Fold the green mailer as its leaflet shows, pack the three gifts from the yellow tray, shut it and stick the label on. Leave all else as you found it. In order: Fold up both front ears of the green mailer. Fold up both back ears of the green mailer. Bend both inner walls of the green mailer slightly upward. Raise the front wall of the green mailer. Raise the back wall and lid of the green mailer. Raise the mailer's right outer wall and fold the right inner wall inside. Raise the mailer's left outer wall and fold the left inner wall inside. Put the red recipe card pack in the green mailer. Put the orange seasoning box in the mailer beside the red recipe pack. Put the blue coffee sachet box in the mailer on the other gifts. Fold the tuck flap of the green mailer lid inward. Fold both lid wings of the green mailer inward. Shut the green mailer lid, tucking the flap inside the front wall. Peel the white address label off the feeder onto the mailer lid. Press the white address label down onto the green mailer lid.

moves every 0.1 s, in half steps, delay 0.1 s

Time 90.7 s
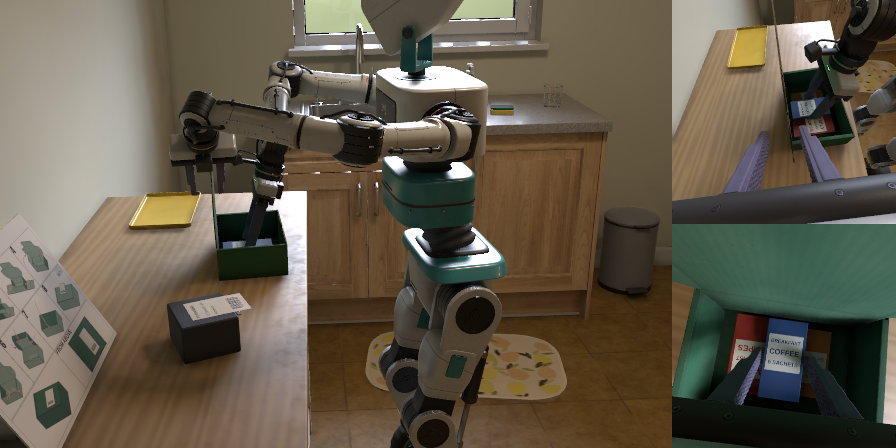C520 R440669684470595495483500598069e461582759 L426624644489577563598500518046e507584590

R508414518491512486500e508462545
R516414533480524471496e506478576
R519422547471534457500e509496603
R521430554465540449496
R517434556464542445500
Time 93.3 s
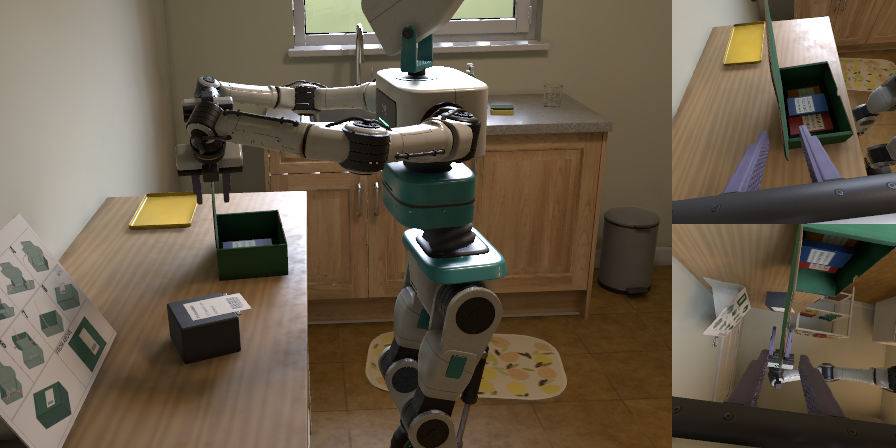C520 R418611706517526405598500518045e471609803 L429633645489577563598500518046e509590586

R508514453500502500460 L496564516500500500460
R506508473500502500460 L499534510500500500460
R502502491500500500460 L500510503500500500460
L500500500e500494500
L500500500500500500467e504492498
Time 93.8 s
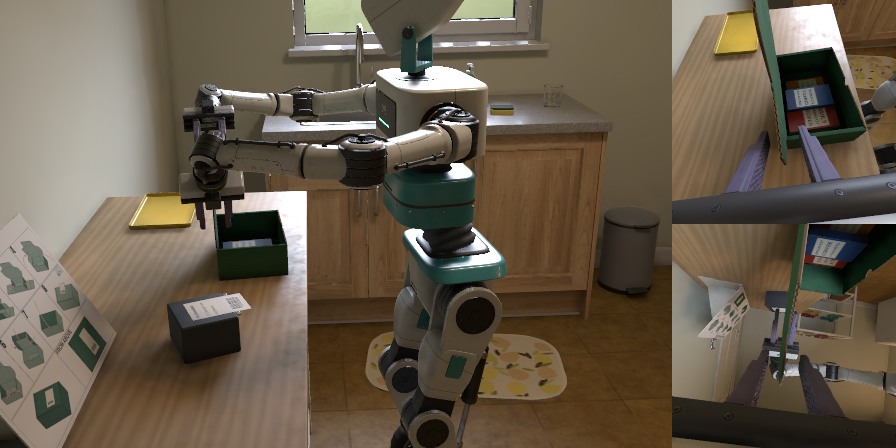C520 R419614697517526405598500517045e471610801 L428645648489577563598500518023e508593587

hold
hold
hold
R500498500500500500474
hold
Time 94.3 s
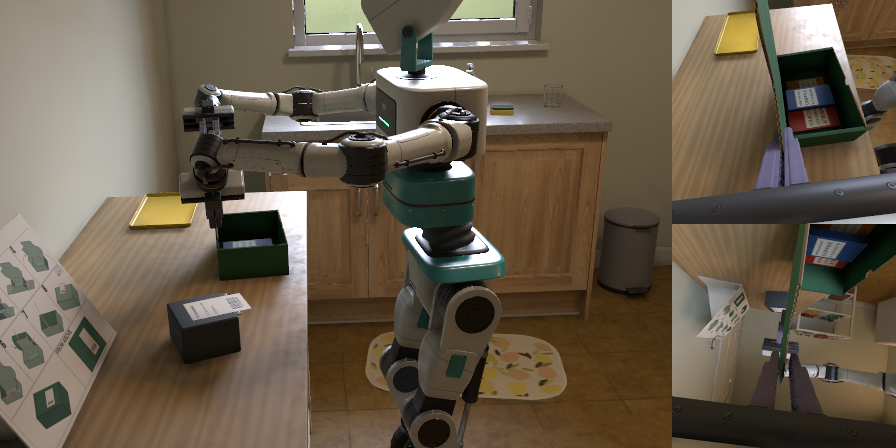C520 R419614697517526405598500517003e471610801 L428644648489577563598500518003e509593586

hold
L500500500500500500500
hold
hold
R501500501499500501500
R506500503496498516500
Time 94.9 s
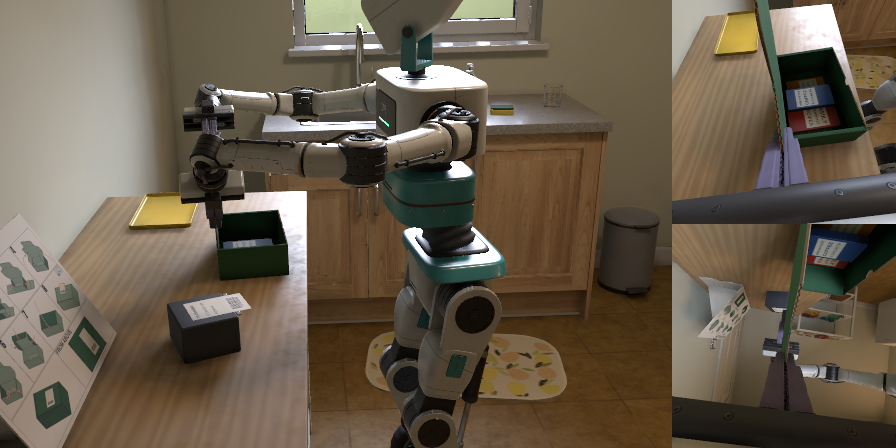C520 R419614697516526405599500517002e471610801 L428644648489577563598500518003e509593586

R511500502493498531500
R517502502489498550500
R521506503486498566500
R523510505484498577500
R523514505484498583500
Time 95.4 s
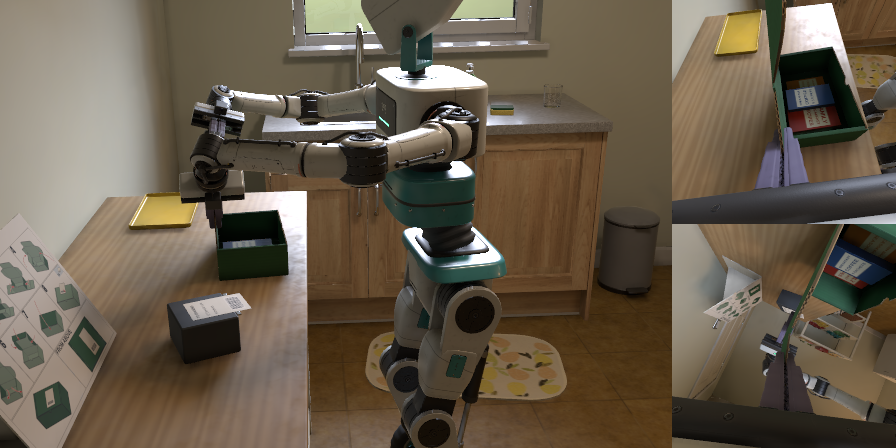C520 R423615698505524403589543515002e478617810 L428644648488577563598501517003e509593586

R520520505484498586500e542546531
R519522503484498586500e541550521
R514524502484498586500e538560505
R509526502484498586500e538570491
R506528500484498586500e533576476
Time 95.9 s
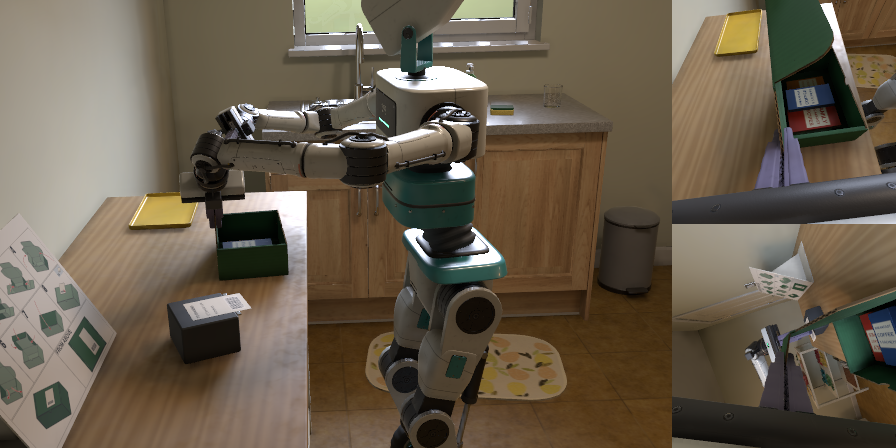C520 R428620699492508401529595505002e490632814 L428644648488577563598501517003e509593586

R501528499484498586500e528578463
R496528499484498586500e523576448
R493526496483498587500e514568437
R488524495484500586500
R487522496485500581500
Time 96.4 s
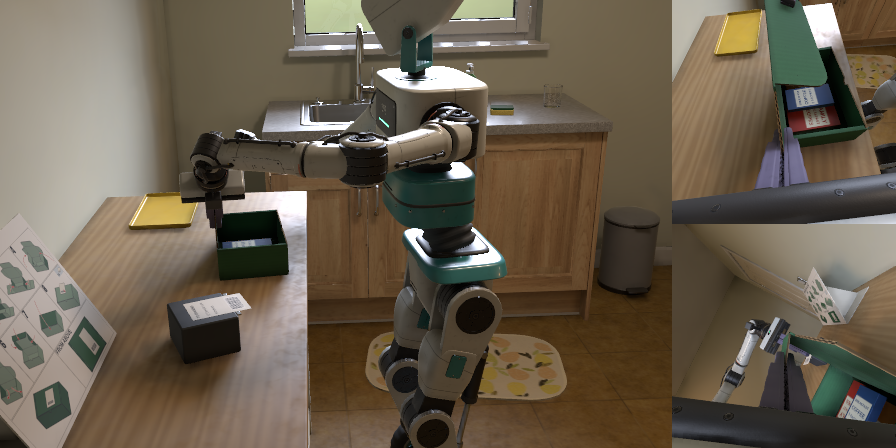C520 R427628699495487401451587491002e495651800 L428644648488577563598500518003e509593586

R486516495486500574500
R486512495489500563500
R490506496492500544500
R496502499494502524500
R504496501501500490500
